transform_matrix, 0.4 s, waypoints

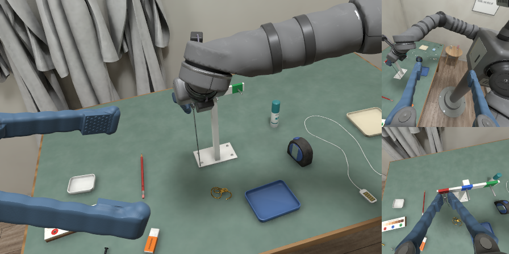R 661 122 248, 65 -2 -76, -3 -100 0, 13. L 293 281 479, 6 -90 -43, -100 -6 0, 124. Camera 72 251 687, 75 -15 -64, -27 -96 -10
right matrix: 0.757 -0.026 0.653 0.661 -0.020 -1.000 -0.017 0.122 0.653 0.000 -0.758 0.248; gripper: 0.013
left matrix: 0.029 -0.998 0.057 0.293 -0.427 -0.064 -0.902 0.281 0.904 0.002 -0.428 0.479; gripper: 0.124

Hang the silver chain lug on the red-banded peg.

right matrix: 0.757 -0.025 0.653 0.661 -0.020 -1.000 -0.016 0.122 0.653 -0.001 -0.757 0.249; gripper: 0.019
